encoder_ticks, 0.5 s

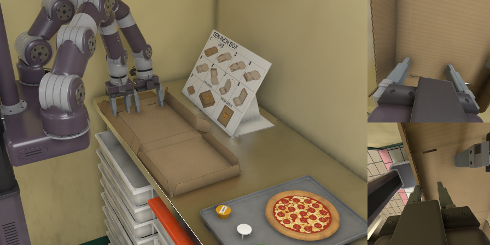R joints -51 51 4 97 3 25 -42, 335 155 946, 1 5 -100, 100 0 1, 44. L joints 8 41 35 78 24 29 -119, 473 205 907, 0 -20 -98, -100 -2 0, 93. Torso joints 807. Base. Camera -162 -1365 1788, 39 78 -49, 89 -45 0
1472,2628,2093,3154,2083,2336,1569,44,2143,2514,2446,2938,2323,2384,698,93,807,0,0,2048

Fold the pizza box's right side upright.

1487,2662,2092,3119,2093,2340,1546,40,2144,2525,2449,2932,2326,2385,690,94,806,0,0,2048
